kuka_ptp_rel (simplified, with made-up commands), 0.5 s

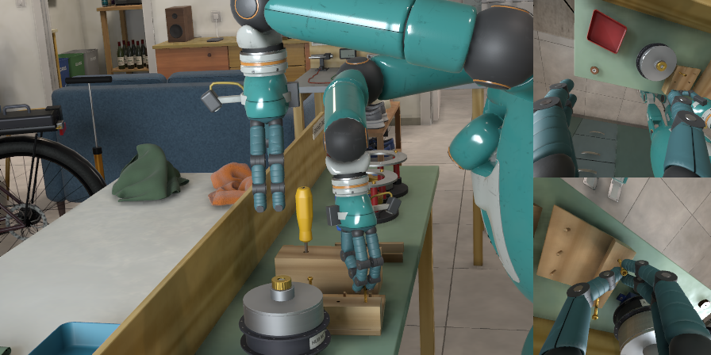R joints 97 11 -81 81 91 -74 -28, 364 162 90, -6 14 -99, -44 89 15, 0, tips 0 -7 145, 12 7 146, -12 5 146. L joints 106 83 -81 82 -73 101 -67, 477 402 330, -1 0 -100, 0 -100 0, 126, tips 0 75 145, 12 -74 147, -12 -74 147. Torso joints 480. Base. Camera 385 1495 637, 9 -96 -26, -100 -7 -7

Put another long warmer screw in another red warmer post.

R: PTP_REL {A1 2.70, A2 1.49, A3 2.96, A4 1.40, A5 2.38, A6 -3.07, A7 0.54}
R: SET_thumb({thumb_x 0.0, thumb_y 1.4, thumb_z 0.5})
